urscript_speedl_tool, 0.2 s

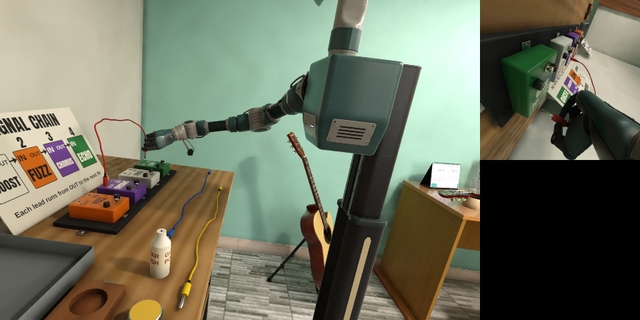R -389 285 1097, -93 35 8, -6 6 -100, 2, tips 19 35 106, 18 59 107, 7 45 62, -10 43 56, -22 42 50. Base. Camera 399, 3 26 97, 99 -12 0

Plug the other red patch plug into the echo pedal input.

speedl(in_tool([0.011, 0.001, 0.004, 0.01, -0.02, -0.02]), a=5)
rq_move(255)
set_thumb([0.000, 0.000, 0.000])
set_index([0.000, 0.000, 0.000])
set_middle([0.000, 0.000, 0.000])
set_ring([0.000, 0.000, 0.000])
set_little([0.000, 0.000, 0.000])
set_base([0.000, 0.000, 0.00])
